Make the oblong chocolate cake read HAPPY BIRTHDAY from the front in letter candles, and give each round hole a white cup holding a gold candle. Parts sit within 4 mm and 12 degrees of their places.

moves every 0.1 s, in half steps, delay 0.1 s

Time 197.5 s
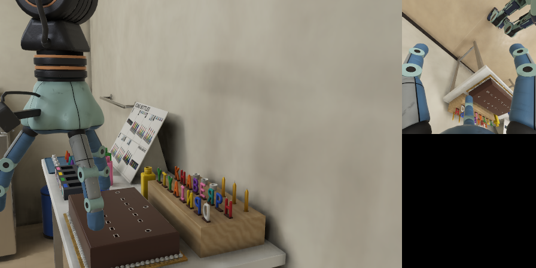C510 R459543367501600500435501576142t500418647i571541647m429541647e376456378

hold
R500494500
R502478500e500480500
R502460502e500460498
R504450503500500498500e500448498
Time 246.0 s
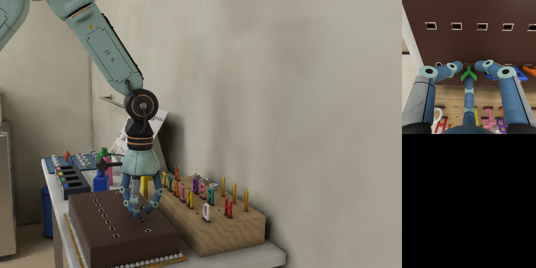C510 R465584469499600498506502600026t500479646i518510647m482511647e413455456

R519438527
R538448551
R553462572
R561476585502500500500
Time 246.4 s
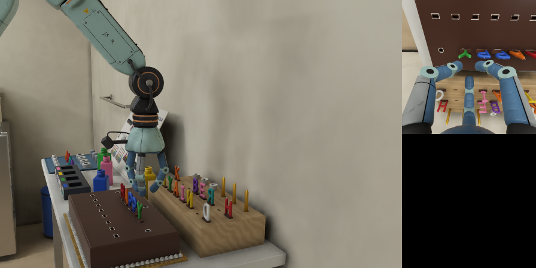C510 R469572475499600498506502600026t500479647i518510647m482511647e408452456

R563488589
R563494589
R562500591502502498500
R563506587
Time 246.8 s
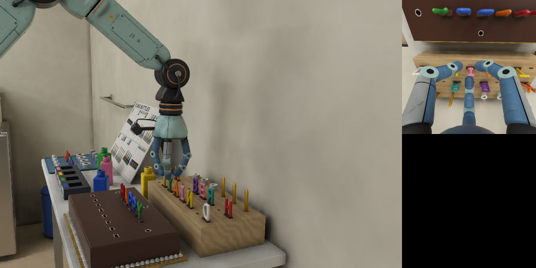C510 R483568494499600499506502600026t500479647i518510647m482511647e416460465

R554512576
R544518562502500498500
R529520542
R517520524
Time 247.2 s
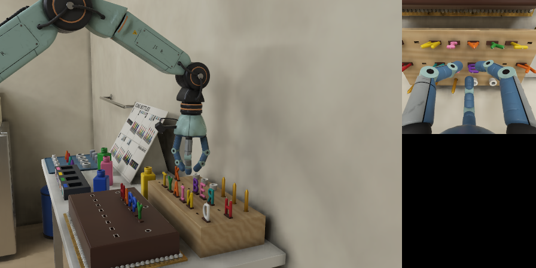C510 R495570511499600499507501600026t500479647i518510647m482511647e425472474

R509512509
hold
hold
hold
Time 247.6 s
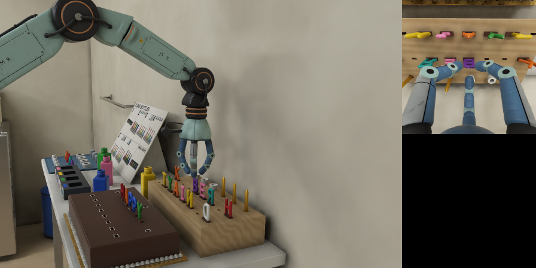C510 R497573514499600500507500600026t500479647i518510647m482511647e427476476

R498518500
R498536498
R498546498
R498546498t500507500i495497500m505497500
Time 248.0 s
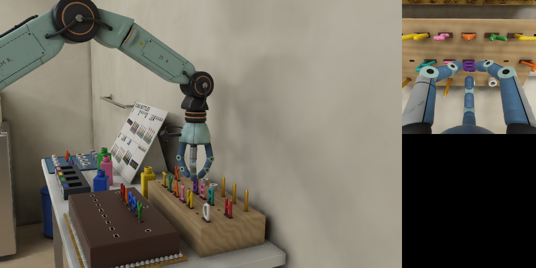C510 R497577514500600500507500600026t500479647i518510647m482511647e428477476

R500534500t500503499i498499499m502498499
R500522500t500505497i494496497m506496497
Rt500506500i495497500m504497500
R500502500t500503501i497498501m502498501
